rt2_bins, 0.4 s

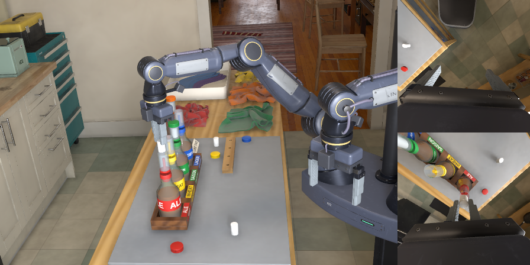R 535 -445 1173, 0 0 -100, 0 100 0, 22. L 429 120 1189, 0 0 -100, 0 100 0, 110. Base. Camera 1246 708 1829, -54 -72 -43, -77 63 -9

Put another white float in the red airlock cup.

0 128 129 128 128 128 128 212 128 128 128 128 128 128 0 128 128 128
